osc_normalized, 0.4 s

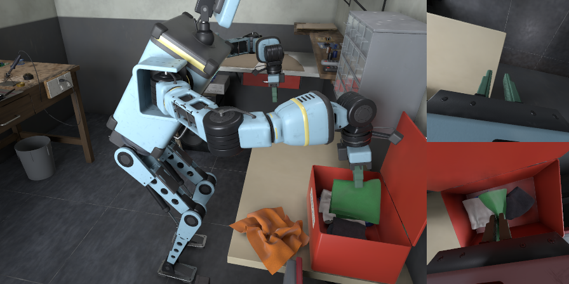R 654 -411 182, 24 1 -97, 0 -100 -1, 7. L 407 247 144, 13 0 -99, 0 100 0, 26. Base. Camera 430 -1146 672, -19 85 -49, 97 22 0

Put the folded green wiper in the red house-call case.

[-0.001, 0.006, -0.051, 0.000, 0.000, 0.000, 1.00, 0.000, 0.000, 0.000, 0.000, 0.000, 0.000, 0.53, 0.000, 0.000, 0.000]
